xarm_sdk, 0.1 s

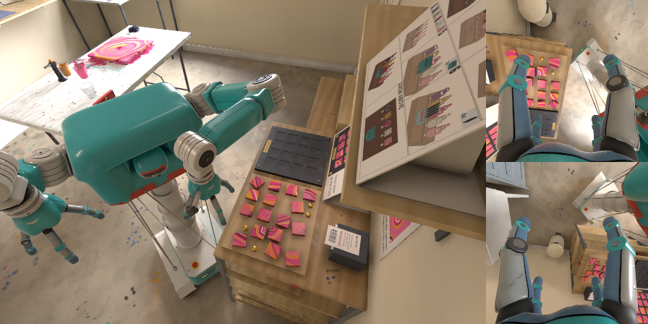R 343 -242 1268, -1 1 -100, 0 100 1, 126, tips 0 -73 123, 72 0 123, 0 72 123, -72 0 123. L 413 76 1182, 0 0 -100, 0 -100 0, 126, tips 0 73 123, 73 0 123, 0 -73 123, -73 0 123. Base. Camera 775 -27 1781, -55 33 -76, 56 83 -4
right.set_servo_cartesian([342.6, -242.1, 1267.6, 179.5, -0.3, 180.0])
right.set_gripper_position(850)
right.move_thumb(0.0, -72.6, 123.2)
right.move_index(72.4, 0.0, 123.3)
right.move_middle(0.0, 72.4, 123.3)
right.move_ring(-72.4, 0.0, 123.3)
left.set_servo_cartesian([412.5, 76.1, 1182.4, -180.0, 0.1, 0.0])
left.set_gripper_position(850)
left.move_thumb(0.0, 72.7, 123.1)
left.move_index(72.8, 0.0, 123.1)
left.move_middle(0.0, -72.8, 123.1)
left.move_ring(-72.8, 0.0, 123.1)
base.move(0.0, 0.0, 0.0)

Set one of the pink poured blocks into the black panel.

right.set_servo_cartesian([342.8, -242.0, 1267.7, 179.5, -0.3, 180.0])
left.set_servo_cartesian([413.2, 77.0, 1179.0, -180.0, 0.2, -0.5])
left.set_gripper_position(813)
left.move_thumb(0.0, 64.7, 123.1)
left.move_index(63.8, 0.0, 123.1)
left.move_middle(0.0, -63.8, 123.1)
left.move_ring(-63.8, 0.0, 123.1)
base.move(-0.2, 0.0, 0.0)
